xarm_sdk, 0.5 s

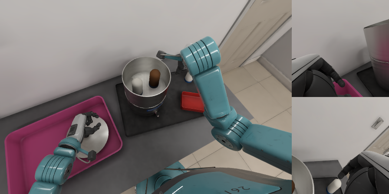R 501 -135 302, 15 2 -99, 70 -71 9, 30, tips 16 16 124, 16 78 125, 6 44 73. L 438 244 158, 27 -45 -85, -95 -1 -30, 9, tips 15 -29 124, 16 -63 125, 6 -43 73. Base. Camera 227 112 707, 41 -16 -90, -32 -95 2
right.set_servo_cartesian([501.3, -134.6, 302.0, 174.8, -7.2, 45.1])
right.set_gripper_position(265)
right.move_thumb(15.6, 15.7, 124.1)
right.move_index(15.9, 77.5, 125.1)
right.move_middle(6.0, 43.7, 73.2)
left.set_servo_cartesian([438.2, 244.3, 157.8, -160.3, -25.7, -98.2])
left.set_gripper_position(81)
left.move_thumb(15.4, -29.1, 123.5)
left.move_index(15.7, -63.0, 124.6)
left.move_middle(6.4, -43.5, 73.2)
base.move(0.0, 0.0, 0.0)

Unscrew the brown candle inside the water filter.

right.set_servo_cartesian([526.3, -87.1, 292.3, 177.9, -2.9, 50.0])
right.set_gripper_position(347)
right.move_thumb(15.3, 9.5, 124.3)
right.move_index(15.6, 83.9, 125.4)
right.move_middle(6.0, 43.7, 75.0)
left.set_servo_cartesian([446.6, 155.5, 215.5, -149.5, -14.6, -116.2])
left.set_gripper_position(110)
left.move_thumb(15.4, -27.1, 124.5)
left.move_index(15.7, -66.0, 125.6)
left.move_middle(6.4, -43.5, 74.2)
